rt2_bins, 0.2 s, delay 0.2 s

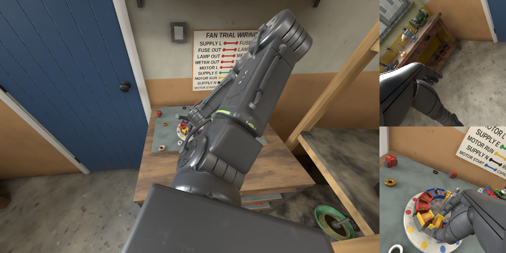R 198 -560 931, 26 0 -97, 3 -100 0, 14, tips 13 21 104, 13 58 105, 6 38 53, -8 35 47, -18 35 42. L 504 262 1066, 0 0 -100, -100 0 0, 81, tips 13 10 103, 18 -89 104, 3 -90 105, -11 -90 102, -24 -88 86. Base. Head -75 43. Camera 73 -81 1406, 19 -71 -68, -97 -26 0

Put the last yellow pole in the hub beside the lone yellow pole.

0 128 128 124 128 128 128 255 128 128 128 128 128 128 128 128 128 128 128 128 128 128 128 128 128 128 128 128 128 0 128 128 128 128 128 128 128 128 128 128 128 128 128 128 128 128 128 128 128 128
